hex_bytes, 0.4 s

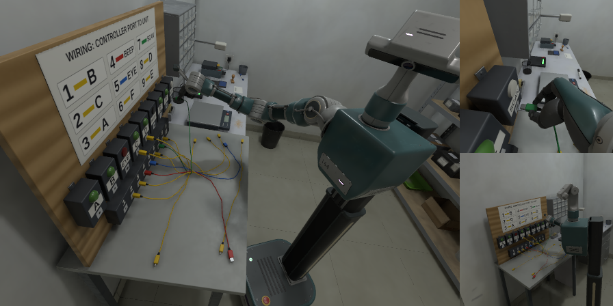R -178 558 1046, -54 83 15, 26 -1 97, 5, tips 15 32 124, 16 59 125, 7 45 62, -10 43 56, -22 42 51. Base. Camera 1562, 10 65 76, 99 -15 0

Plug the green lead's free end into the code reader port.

8737DA8508307FE7BCFFF800800800800800800800800800800800800800800800800800800
